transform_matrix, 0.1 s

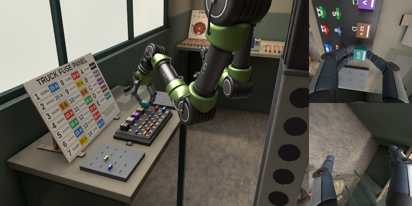R 299 -581 1, 34 -52 -78, 55 -57 61, 126, tips 0 -75 146, 12 74 147, -12 74 147. L 466 -108 65, -8 0 -100, 100 0 -8, 22, tips 0 19 144, 12 -20 147, -12 -20 147. Base. Camera 12 938 572, 33 -85 -41, -93 -36 0
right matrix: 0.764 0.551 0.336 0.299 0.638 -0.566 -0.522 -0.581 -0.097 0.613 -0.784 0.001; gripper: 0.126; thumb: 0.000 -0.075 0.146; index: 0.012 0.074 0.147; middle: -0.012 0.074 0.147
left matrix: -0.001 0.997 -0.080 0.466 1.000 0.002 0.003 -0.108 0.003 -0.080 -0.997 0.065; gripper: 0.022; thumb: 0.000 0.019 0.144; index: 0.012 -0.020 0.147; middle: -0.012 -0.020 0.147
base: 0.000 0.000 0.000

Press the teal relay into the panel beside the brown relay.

right matrix: 0.764 0.551 0.336 0.299 0.638 -0.566 -0.523 -0.581 -0.098 0.614 -0.783 0.002
left matrix: -0.001 0.997 -0.079 0.467 1.000 0.002 0.003 -0.107 0.003 -0.079 -0.997 0.064; gripper: 0.007; thumb: 0.000 -0.002 0.135; index: 0.012 0.000 0.139; middle: -0.012 0.000 0.140
